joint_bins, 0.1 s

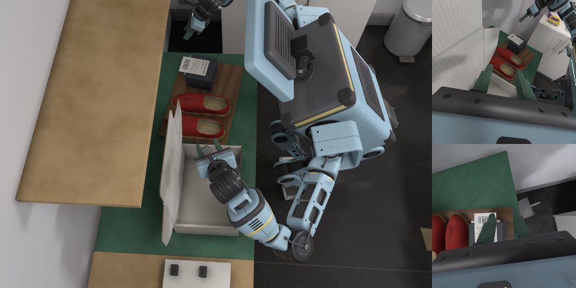R joints 139 67 -78 120 -100 94 61, 529 -334 191, 50 -8 -87, -16 -99 -1, 33. L joints 116 63 -38 105 -53 79 -24, 488 236 331, 21 -84 -49, -97 -24 1, 44. Torso joints 253. Base. Camera 469 760 1465, -1 -42 -91, -100 9 -4

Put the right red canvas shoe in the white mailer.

128 129 128 128 128 128 128 76 128 128 128 129 128 128 129 102 128 126 138 127
